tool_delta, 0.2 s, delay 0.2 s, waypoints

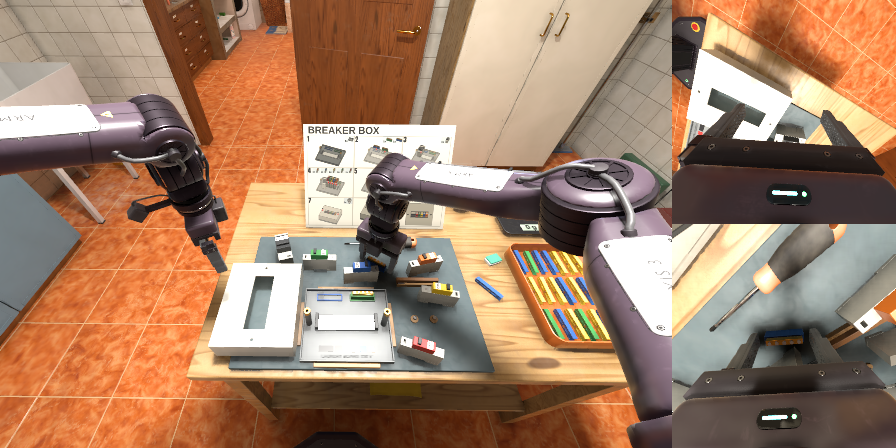R 108 613 424, 0 100 0, 84 0 -55, 72. L -257 478 370, 0 100 0, -41 0 91, 110. Base. Camera 651, 0 74 67, 100 0 0

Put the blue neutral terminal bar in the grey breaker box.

R501501503500499501500 L501500500500500500500 B500500500
